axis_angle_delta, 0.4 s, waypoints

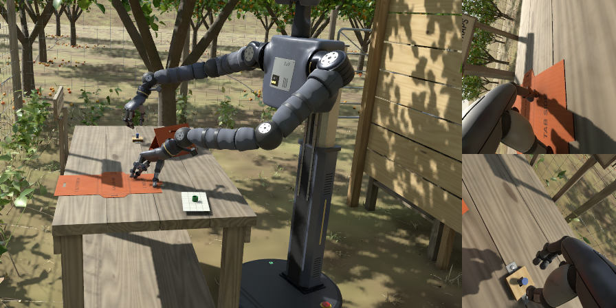R 438 -660 82, -12 -3 -99, 97 20 -12, 36, tips 15 22 125, 24 72 126, 6 72 125, -10 40 66, -21 39 60. L 615 -115 14, 49 12 -86, -32 95 -5, 96, tips 14 12 123, 23 -106 124, 6 -106 125, -10 -40 66, -21 -39 60. Base. Camera 1237 1400 616, -52 -80 -29, -85 53 7

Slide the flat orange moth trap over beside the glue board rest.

right position: 0.0 0.0 0.0; rotation: -0.57 -0.82 -0.09 0.1; gripper: 3.6; thumb: 0.0 0.0 0.0; index: 0.0 0.0 0.0; middle: 0.0 0.0 0.0; ring: 0.0 0.0 0.0; little: 0.0 0.0 0.0
left position: -8.7 2.4 -0.1; rotation: 0.08 0.68 0.73 0.7; thumb: 0.5 0.0 0.0; index: 0.0 0.0 0.0; middle: 0.0 0.0 0.0; ring: 0.0 0.0 0.1; little: 0.0 0.0 0.1
base: 0.0 0.0 0.0
